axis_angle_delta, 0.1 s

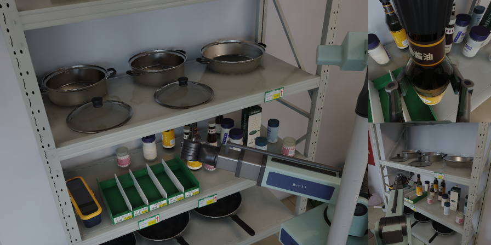R 615 317 208, 77 -44 -47, -50 -87 0, 65. Base. Camera -533 889 1075, 78 -36 -51, -44 -89 -5

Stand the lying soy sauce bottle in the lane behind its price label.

position: 2.3 7.4 0.7; rotation: 0.00 0.00 1.00 13.5; gripper: 5.5
